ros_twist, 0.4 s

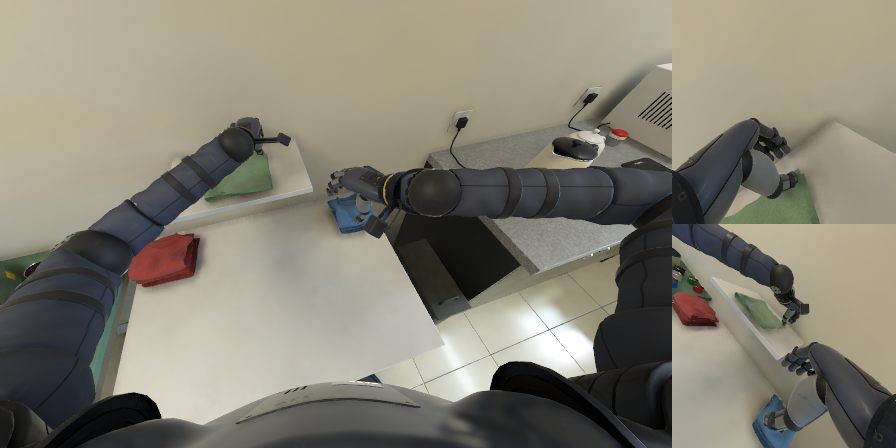R 470 -50 373, 26 22 -94, 72 61 34, 72, tips 15 3 124, 21 91 126, 4 90 125, -12 91 122, -28 92 108. L 745 186 358, 48 5 -88, -87 -9 -48, 28, tips 15 -25 125, 21 -68 125, 4 -68 125, -13 -69 121, -27 -71 109. Base. Camera 124 -5 761, 60 -4 -80, -7 -100 0

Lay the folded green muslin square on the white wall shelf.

right_twist: {linear: {x: 0.000, y: 0.000, z: 0.000}, angular: {x: 0.00, y: 0.00, z: 0.00}}
right_gripper: {position: 0.073}
right_thumb: {thumb_x: 0.000, thumb_y: 0.000, thumb_z: 0.000}
right_index: {index_x: 0.000, index_y: 0.000, index_z: 0.000}
right_middle: {middle_x: 0.000, middle_y: 0.000, middle_z: 0.000}
right_ring: {ring_x: 0.000, ring_y: 0.000, ring_z: 0.000}
right_little: {little_x: 0.000, little_y: 0.000, little_z: 0.000}
left_twist: {linear: {x: -0.033, y: 0.009, z: 0.070}, angular: {x: -0.01, y: 0.10, z: -0.10}}
left_gripper: {position: 0.032}
left_thumb: {thumb_x: 0.000, thumb_y: -0.005, thumb_z: 0.000}
left_index: {index_x: 0.000, index_y: 0.000, index_z: 0.000}
left_middle: {middle_x: 0.000, middle_y: 0.000, middle_z: 0.000}
left_ring: {ring_x: 0.000, ring_y: 0.000, ring_z: 0.000}
left_little: {little_x: 0.000, little_y: 0.000, little_z: 0.000}
cmd_vel: {linear: {x: 0.000, y: 0.000}, angular: {z: 0.000}}
